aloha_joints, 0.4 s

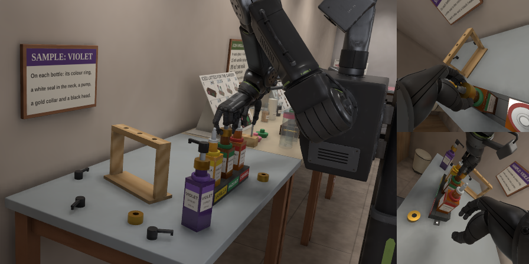R joints 110 82 -101 136 106 -58 -13, 364 -198 971, 0 0 -100, 41 91 0, 37, tips 13 15 104, 20 64 105, 5 64 105, -9 34 56, -18 33 50. L joints 142 -4 -119 118 114 -79 152, 364 3 978, -1 0 -100, -60 -80 0, 30, tips 13 -18 104, 19 -61 105, 5 -60 104, -8 -34 54, -18 -33 48. Torso joints 644. Base. Camera -52 1079 1249, 41 -88 -24, -89 -44 9
[2.476, -0.065, -2.074, 2.059, 1.987, -1.382, 2.652, 0.37, 0.013, -0.018, 0.104, 0.019, -0.061, 0.105, 0.005, -0.060, 0.104, -0.008, -0.034, 0.054, -0.018, -0.033, 0.048, 1.916, 1.423, -1.759, 2.375, 1.852, -1.006, -0.233, 0.46, 0.013, 0.015, 0.104, 0.020, 0.064, 0.105, 0.005, 0.064, 0.105, -0.009, 0.034, 0.056, -0.018, 0.033, 0.050, 0.644, 0.000, 0.000, 0.000]

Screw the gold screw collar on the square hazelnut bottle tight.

[2.471, 0.240, -2.093, 2.392, 1.367, -1.018, 2.060, 0.18, 0.014, -0.036, 0.100, 0.019, -0.051, 0.103, 0.005, -0.051, 0.103, -0.008, -0.034, 0.051, -0.017, -0.033, 0.046, 1.913, 1.422, -1.761, 2.373, 1.850, -1.004, -0.235, 0.46, 0.013, 0.015, 0.104, 0.020, 0.064, 0.105, 0.005, 0.064, 0.105, -0.009, 0.034, 0.056, -0.018, 0.033, 0.050, 0.646, 0.000, 0.000, 0.000]
